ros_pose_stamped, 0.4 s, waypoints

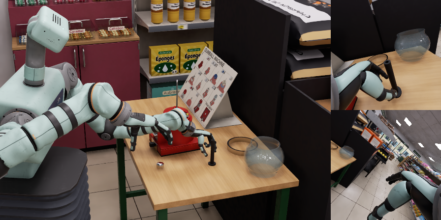R 469 -308 411, 19 13 -97, 96 16 21, 81, tips 13 -10 103, 18 89 104, 3 90 105. L 646 291 52, 37 -34 -87, -74 -68 -5, 21, tips 13 -15 105, 13 -62 106, 5 -36 62. Base. Camera 590 -1439 1037, -7 90 -42, 100 7 0
right_pose: {position: {x: 0.4687, y: -0.3076, z: 0.4108}, orientation: {x: 0.640, y: 0.760, z: 0.111, w: 0.034}}
right_gripper: {position: 0.0806}
right_thumb: {thumb_x: 0.0127, thumb_y: -0.0105, thumb_z: 0.1033}
right_index: {index_x: 0.0178, index_y: 0.0891, index_z: 0.1042}
right_middle: {middle_x: 0.0034, middle_y: 0.0897, middle_z: 0.1052}
left_pose: {position: {x: 0.6457, y: 0.2907, z: 0.0522}, orientation: {x: 0.882, y: -0.394, z: 0.246, w: 0.082}}
left_gripper: {position: 0.0213}
left_thumb: {thumb_x: 0.0131, thumb_y: -0.0155, thumb_z: 0.1046}
left_index: {index_x: 0.0130, index_y: -0.0622, index_z: 0.1057}
left_middle: {middle_x: 0.0054, middle_y: -0.0365, middle_z: 0.0623}
base: {forward: 0.0000, left: 0.0000, turn_left: 0.000}

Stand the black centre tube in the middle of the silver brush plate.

right_pose: {position: {x: 0.4687, y: -0.3076, z: 0.4107}, orientation: {x: 0.640, y: 0.760, z: 0.111, w: 0.034}}
right_thumb: {thumb_x: 0.0126, thumb_y: -0.0103, thumb_z: 0.1033}
right_index: {index_x: 0.0178, index_y: 0.0890, index_z: 0.1043}
right_middle: {middle_x: 0.0034, middle_y: 0.0896, middle_z: 0.1053}
left_pose: {position: {x: 0.6530, y: 0.2839, z: 0.0349}, orientation: {x: 0.882, y: -0.394, z: 0.247, w: 0.082}}
left_gripper: {position: 0.0153}
left_thumb: {thumb_x: 0.0132, thumb_y: -0.0187, thumb_z: 0.1041}
left_index: {index_x: 0.0131, index_y: -0.0595, index_z: 0.1053}
left_middle: {middle_x: 0.0054, middle_y: -0.0365, middle_z: 0.0624}
base: {forward: 0.0000, left: -0.0003, turn_left: 0.000}
